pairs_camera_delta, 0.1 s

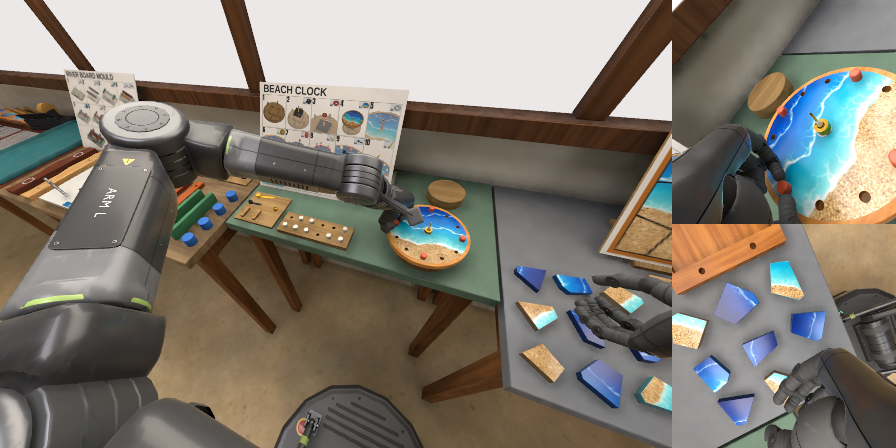R 405 105 344, -2 -19 98, 9 98 19, 20, tips 15 30 125, 21 65 125, 4 65 125, -13 65 121, -27 67 109. L 145 2 554, 9 63 77, -75 55 -36, 7, tips 18 -31 106, 18 -61 108, 6 -45 63, -10 -43 56, -22 -41 51. Base. Camera 1253, -7 -65 -75

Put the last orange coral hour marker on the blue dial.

R: position x=+0 y=+0 z=+0 grip=+1 thumb thumb_x=+0 thumb_y=+0 thumb_z=+0 index index_x=+0 index_y=+0 index_z=+0 middle middle_x=+0 middle_y=+0 middle_z=+0 ring ring_x=+0 ring_y=+0 ring_z=+0 little little_x=+0 little_y=+0 little_z=+0 | L: position x=-9 y=-16 z=-17 rotation rx=-0.2 ry=-1.5 rz=-2.4 grip=-1 thumb thumb_x=+0 thumb_y=-1 thumb_z=+0 index index_x=+0 index_y=-1 index_z=+0 middle middle_x=+0 middle_y=+1 middle_z=+4 ring ring_x=+0 ring_y=+2 ring_z=+3 little little_x=+1 little_y=+1 little_z=+2 | base forward=+0 left=+0 turn_left=+0.0
